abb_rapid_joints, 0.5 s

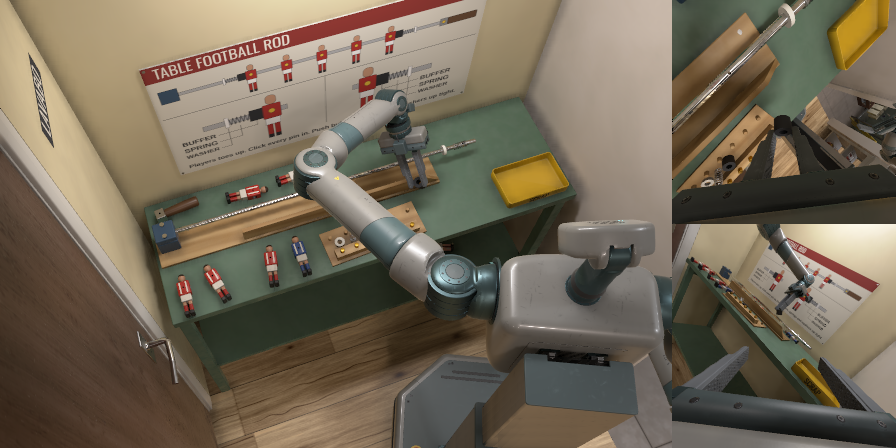R joints -36 24 -5 134 -92 35 -101, 345 -102 113, 60 79 -12, 73 -48 48, 128. L joints 79 52 -93 87 116 -86 23, 535 293 137, -41 -37 -83, -5 -90 43, 30. Torso joints 823. Base. Camera -482 414 1791, 46 5 -89, 10 -100 -1
T_ROB_R: MoveAbsJ [-35.6,24.2,-4.9,133.8,-92.0,34.7,-101.1], vmax, fine, tool0;
T_ROB_R: g_MoveTo 128.0;
T_ROB_L: MoveAbsJ [78.7,51.8,-93.2,87.0,116.3,-85.8,22.7], vmax, fine, tool0;
T_ROB_L: g_MoveTo 29.9;
Set_torso [822.7];
Set_base [0.0,0.0,0.0];

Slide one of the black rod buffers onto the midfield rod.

T_ROB_R: MoveAbsJ [-35.6,24.3,-4.8,134.1,-92.3,34.7,-100.6], vmax, fine, tool0;
T_ROB_L: MoveAbsJ [71.6,45.5,-82.6,85.6,108.5,-61.5,-10.9], vmax, fine, tool0;
T_ROB_L: g_MoveTo 0.8;
Set_torso [821.3];
